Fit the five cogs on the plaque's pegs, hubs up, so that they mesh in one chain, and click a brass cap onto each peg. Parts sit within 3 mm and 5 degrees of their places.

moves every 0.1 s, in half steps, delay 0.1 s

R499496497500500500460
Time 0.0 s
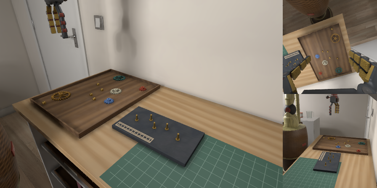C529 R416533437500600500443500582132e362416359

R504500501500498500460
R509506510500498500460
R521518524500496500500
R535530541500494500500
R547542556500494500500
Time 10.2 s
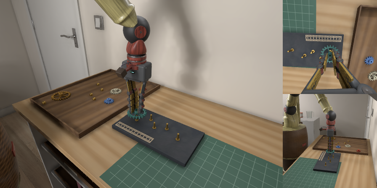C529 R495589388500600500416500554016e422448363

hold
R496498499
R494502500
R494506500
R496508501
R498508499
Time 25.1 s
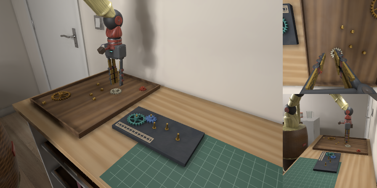C529 R468588449501600499420501560032e407452395

R482520521501506503500
R493514508
Re510506514
hold
R499496497
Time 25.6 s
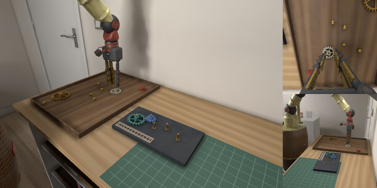C529 R464593454500600499422500562032e408454398

hold
hold
hold
R502496494
hold
hold
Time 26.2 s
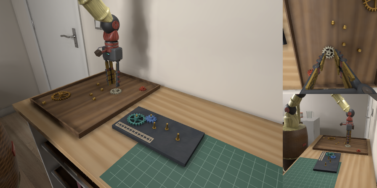C529 R465593453500600500421500562032e408454398

hold
R501506496
R506514496501500498500
R506526496
R503528497
R501524496
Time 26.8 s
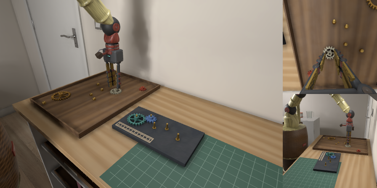C529 R466597453500600500422500562032e410457399

R501514498
R499506497
hold
hold
hold
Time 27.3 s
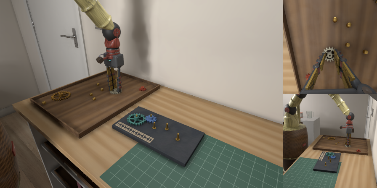C529 R466600453500600500422501562032e410458400

R499496497500500500468
hold
hold
hold
hold
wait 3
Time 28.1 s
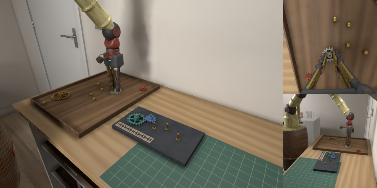C529 R466600453500600500422501562017e410458400

hold
hold
R499486496
R499468496
R503454492
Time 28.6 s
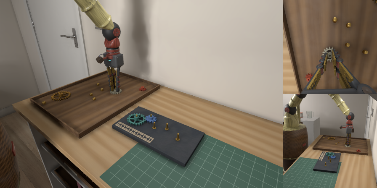C529 R466599453501600500422501562016e409457399

R507452485
R519454468500498500500
R534456442500496500500
R546460419499496502500
R553468404499496502500
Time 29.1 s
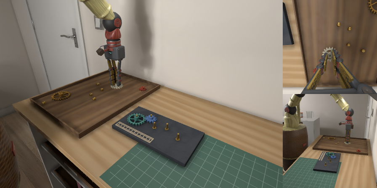C529 R471588445501600500420501560016e410450390

R558474401500496500500
R559480400500494500500
R560486398498494499500
R560490398498494499500
R560492398
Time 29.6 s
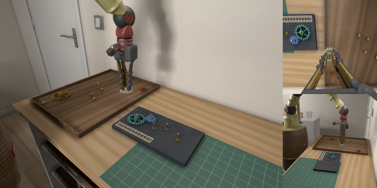C529 R484583422500600500418500557016e414447379

R560494398500496500500
R560498398500494500500
R560502398499494497500
R558506401499496497500
R553508406498496499500
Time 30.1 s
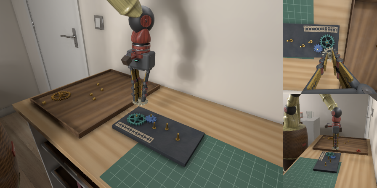C529 R500583396500600501415499553016e422449367

R546512419498496499500
R537516434499496497500
R525520458
R510520478498498499500
R502514494
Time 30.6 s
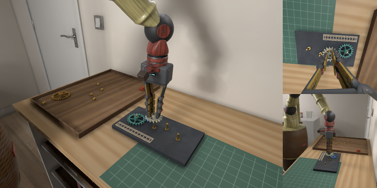C529 R511588377500600501414500551016e430454358

hold
R497498501501500498500
hold
hold
R496498501
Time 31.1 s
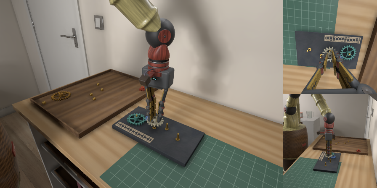C529 R512590376500600500413500550016e431455358

R496500501500498500500
R494504500
R496506501
R496508501
R497508501
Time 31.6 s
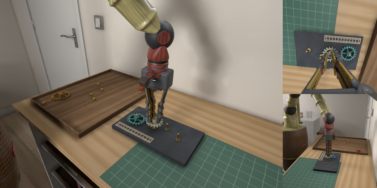C529 R511591376500600500413500549016e431456358

R496510501
R496514499
R498510499
R498506499
R498506499
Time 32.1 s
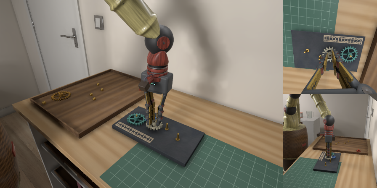C529 R511595376500600500413500549016e433457358

R496508499
R498508499
R498508499
R498506499
hold
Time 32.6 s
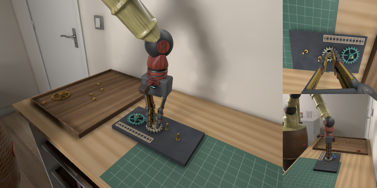C529 R511597376500600500413500549016e433459358

hold
R498496499
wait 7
R498496499500500500516
hold
hold
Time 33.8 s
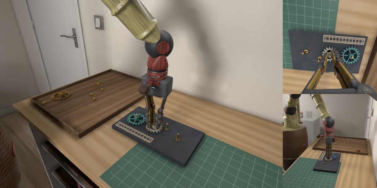C529 R511597376500600500413500549016e434459358

hold
R496496501
hold
R496492501
R497478501
